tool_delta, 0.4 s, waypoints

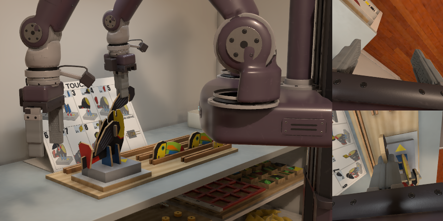R -135 227 1463, 6 99 9, 73 2 -69, 5. L -242 249 937, 0 100 0, -15 0 -99, 94. Base. Camera 1267, 0 19 98, 100 0 0

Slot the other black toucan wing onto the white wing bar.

R406513474500512500495 L500500500500500500500 B500500500
